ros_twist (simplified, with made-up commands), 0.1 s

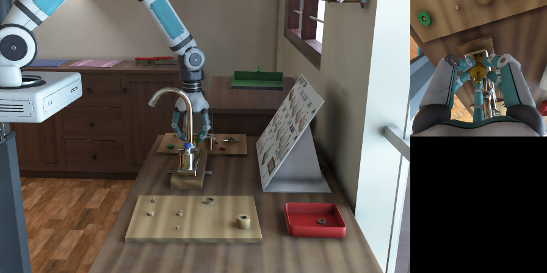R 515 213 894, 1 0 -100, 39 -92 1, 35, tips 0 -25 146, 25 -8 146, 15 22 146, -15 20 147, -26 -8 146. Base. Camera 678 -1242 1352, -8 95 -30, 100 8 0

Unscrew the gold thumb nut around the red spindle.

twist: {linear: {x: 0.000, y: 0.000, z: 0.000}, angular: {x: 0.07, y: 0.05, z: 0.35}}
gripper: {position: 0.026}
thumb: {thumb_x: 0.000, thumb_y: 0.017, thumb_z: 0.000}
index: {index_x: -0.012, index_y: 0.004, index_z: 0.000}
middle: {middle_x: -0.007, middle_y: -0.009, middle_z: 0.000}
ring: {ring_x: 0.009, ring_y: -0.012, ring_z: 0.000}
little: {little_x: 0.012, little_y: 0.003, little_z: 0.000}
cmd_vel: {linear: {x: 0.000, y: 0.000}, angular: {z: 0.00}}
